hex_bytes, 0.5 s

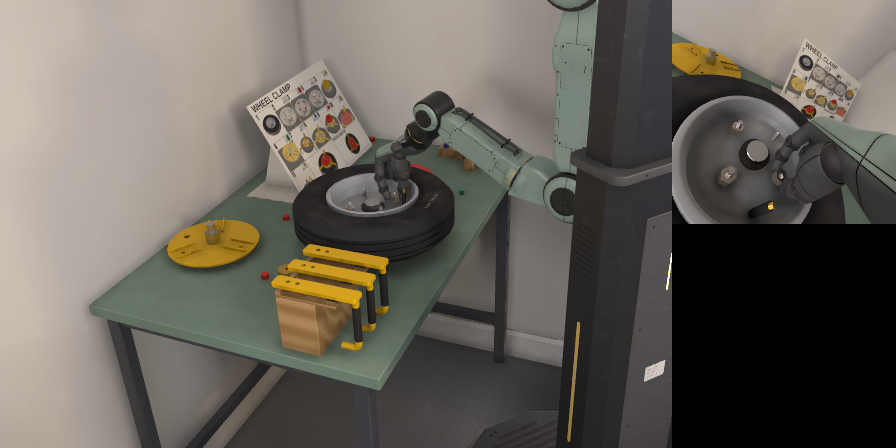R 75 797 1614, 0 100 0, -57 0 82, 0, tips 6 47 148, 34 67 149, 8 53 85, -14 49 75. Base. Camera 1647, -4 47 88, 100 8 0

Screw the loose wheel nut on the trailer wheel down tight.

800800800800800800FFF8708027F57CA7F67F1800800800800800800800800800
